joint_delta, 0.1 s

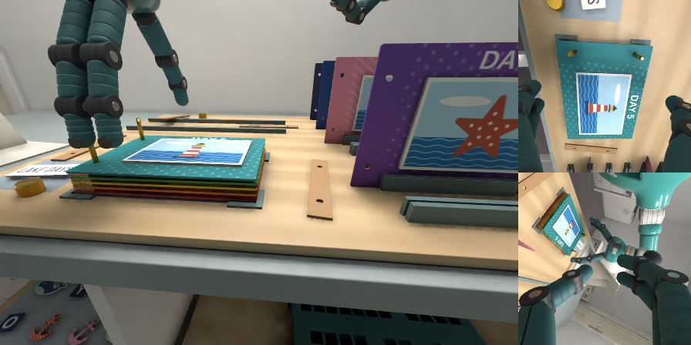R joints 120 39 -79 42 -13 107 66, 526 -3 1005, -70 65 -31, -44 -5 90, 28, tips 0 -23 145, 12 22 147, -12 22 147. L joints 135 84 -95 138 -79 75 88, 382 187 863, 6 -2 -100, 99 14 6, 126, tips 0 80 142, 12 -79 144, -12 -79 144. Torso joints 344. Base. Head 13 25. Camera 180 21 897, 88 21 -42, 23 -97 0

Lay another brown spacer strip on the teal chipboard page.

Rt500500500i500500500m500500500 L526506510491536521487500t500501500i500500500m500500500 B500500500
